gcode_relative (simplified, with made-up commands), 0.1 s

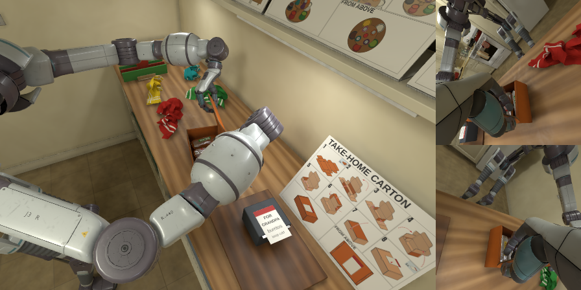R 790 -104 1015, 25 31 -92, -88 47 -8, 16, tips 22 39 153, 30 77 154, 6 75 154. L 787 208 1015, 26 -31 -91, 87 48 8, 14, tips 22 -40 153, 30 -75 154, 6 -73 155. Base. Camera 594 -669 1659, 18 69 -70, 97 -23 2

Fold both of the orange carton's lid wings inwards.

T1 G91 G1 X-1.7 Y0.3 Z0.3 A-0.5 B0.1 C-0.6 S9.9
T1 M100 (thumb) 0.1 1.7 0.0
T1 M100 (middle) 0.0 -1.7 0.0
T2 G91 G1 X-0.8 Y-0.3 Z-0.5 A-0.1 B0.0 C0.3 S12.0
T2 M100 (index) 0.0 1.1 0.0
T2 M100 (middle) 0.0 2.5 0.1
